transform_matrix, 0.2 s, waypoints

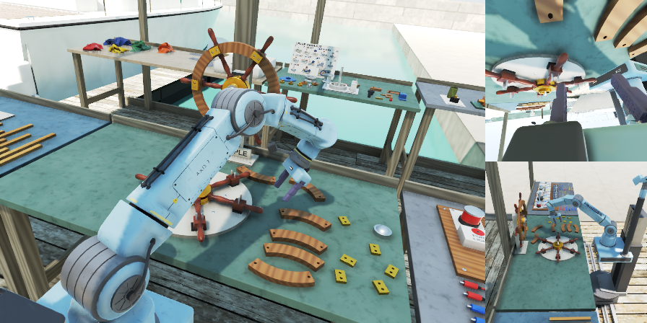R 586 -185 125, -31 44 -85, -82 -58 0, 62. Base. Camera -250 -327 651, 84 26 -48, 34 -94 8
matrix: 0.491 -0.816 -0.305 0.586 -0.689 -0.578 0.436 -0.185 -0.532 -0.004 -0.846 0.125; gripper: 0.062
base: 0.000 0.000 0.000

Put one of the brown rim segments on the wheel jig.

matrix: 0.485 -0.821 -0.303 0.586 -0.694 -0.571 0.438 -0.185 -0.532 -0.002 -0.846 0.126
base: 0.001 -0.029 0.000
